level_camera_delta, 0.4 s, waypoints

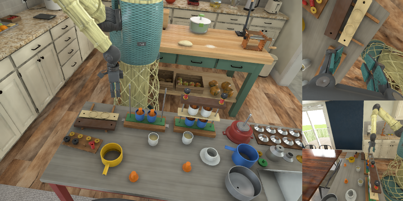R -163 650 811, 1 100 0, -15 0 99, 63. Camera 1674, 5 66 75, 100 -7 0

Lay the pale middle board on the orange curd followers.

R426563462500521501500
